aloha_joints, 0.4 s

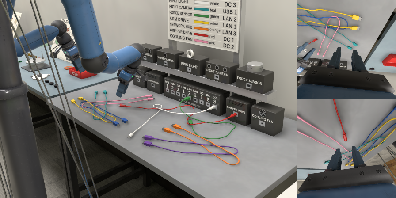R joints -23 7 82 24 -91 -97, 398 21 76, -21 36 -91, -87 -50 0, 34. L joints 8 -33 135 5 -82 -15, 306 226 175, 34 -5 -94, 13 99 0, 34. Torso joints 837. Base. Camera -470 -1243 654, 59 72 -38, 76 -65 -5
[0.134, -0.578, 2.353, 0.093, -1.437, -0.259, 0.36, -0.406, 0.117, 1.427, 0.423, -1.594, -1.688, 0.36, 0.837, 0.000, 0.000, 0.000]

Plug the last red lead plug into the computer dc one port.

[0.137, -0.578, 2.353, 0.095, -1.437, -0.261, 0.36, -0.402, 0.119, 1.411, 0.430, -1.583, -1.701, 0.36, 0.837, 0.000, 0.000, 0.000]
